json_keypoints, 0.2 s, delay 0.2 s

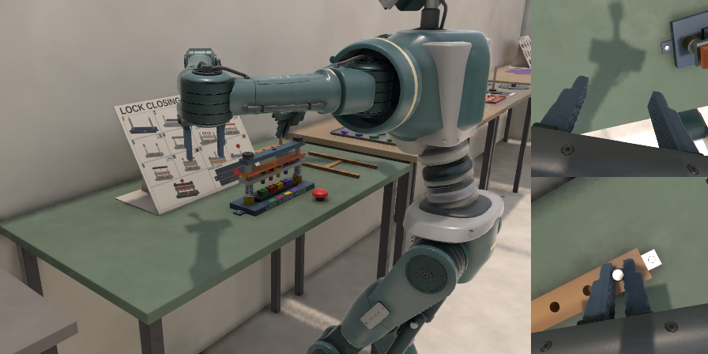R 662 -319 67, 49 -14 -86, -27 -96 0, 11. L 420 299 181, 0 0 -100, -50 -87 0, 64. Base. Camera -376 1066 502, 59 -74 -33, -78 -62 0
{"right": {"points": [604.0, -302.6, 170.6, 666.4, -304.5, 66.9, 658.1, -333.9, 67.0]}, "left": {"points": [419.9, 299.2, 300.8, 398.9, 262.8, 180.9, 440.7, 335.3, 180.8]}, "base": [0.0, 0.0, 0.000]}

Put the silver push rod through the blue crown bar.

{"right": {"points": [584.3, -280.5, 217.0, 645.6, -281.3, 113.3, 642.1, -301.0, 113.3]}, "left": {"points": [419.8, 299.3, 301.0, 398.8, 262.8, 181.1, 440.6, 335.3, 180.9]}, "base": [0.0, -0.1, 0.000]}
